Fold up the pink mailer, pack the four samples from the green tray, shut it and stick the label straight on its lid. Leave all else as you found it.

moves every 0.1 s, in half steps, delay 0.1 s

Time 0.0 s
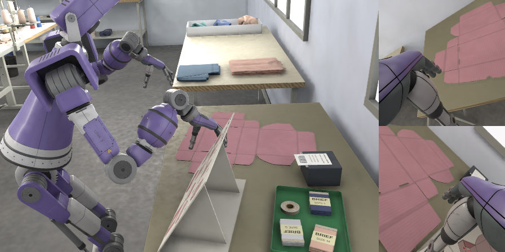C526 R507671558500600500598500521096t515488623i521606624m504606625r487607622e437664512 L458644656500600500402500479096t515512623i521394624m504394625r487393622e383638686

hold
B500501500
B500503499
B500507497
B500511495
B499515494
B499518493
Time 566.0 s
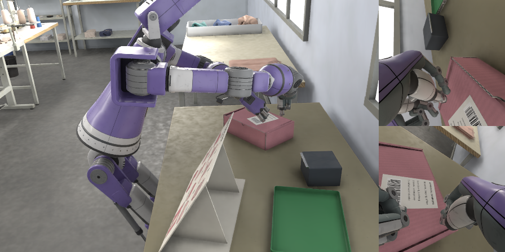C526 R588674618496600495515506599000t514558614i521542564m505540564r490538559e535610549 L569672612559574533456495590000t509459626i524452621m506455564r490457556e507637689

Lt503482493i500515495
Lt505472484i502524488m501500500r500501500
Lt505480489i504519490m500500497r500499497
Lt506492497i504507497
R498500502 Lt503505504i502493503m500500497
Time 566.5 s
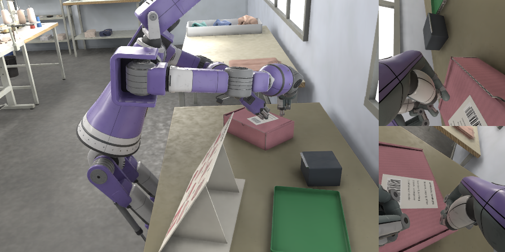C526 R588674618496600495515506599000t514558614i521542564m505540565r490538559e535610549 L569672612559574533456495590000t508448620i520464617m506455565r490458558e507637689

Lt502510506i501488505r500499498
R500500500 Li502489504m501500500r500500499
Li502492503m500501502r500501502
Li502498501m500501502
L495502505498506498500t501505501i501498500m500501503r500501504
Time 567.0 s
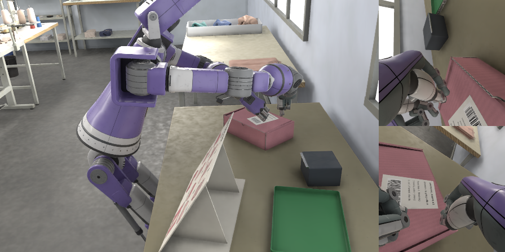C526 R587674619496600495515506599000t514558614i521542564m505540565r490538559e535610549 L569672612559574533456495590000t509458625i521453622m507455565r490458557e507637689

L489502509497514494500t501514502i499485503m500501504r500501505
L482504516493522491500t500518502i498475502m500500506r500501506
L477504519491528489500t501518500i497476501m500500506r500501505
L475504521490532487500t502511499i497485500m500500505r500501504
R498502500 L475506523490532487500i498494501
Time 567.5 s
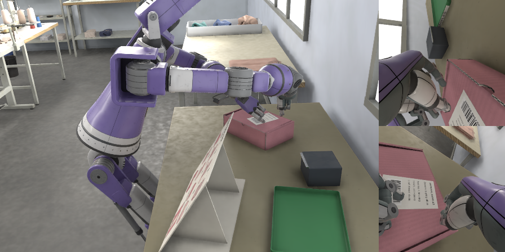C526 R587674619496600495515506599000t514558614i521542564m505540565r490538559e535610549 L565673615569570518473502596019t510477627i520429623m507456572r490459564e500634697

R489502494502500498500 L477506521490530487500t502502499i498499501
R477504489 L479508517491526489500t502501499i498500501
R468504484504498499500e501486450 L487512510495518493500t502500499i498500500
R462504483506498499500 L493514505496510497500i498500500
R460504483506498499500 L500512502
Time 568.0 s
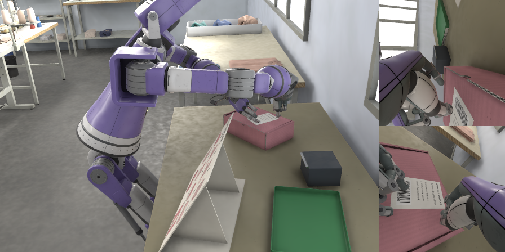C526 R582675616498600497515503599000t514558614i521542564m505540565r490538559e535608542 L560675618577564497495511599024t514480625i517426625m506456574r490460566e488629707

R460506483506498497500 L500506500500500500500
R460506483506500497500 L500504500t501500499i499501501
R462506485506500499500 L500508500
R469508488 L500514500
R481512493502498500500 L500516500
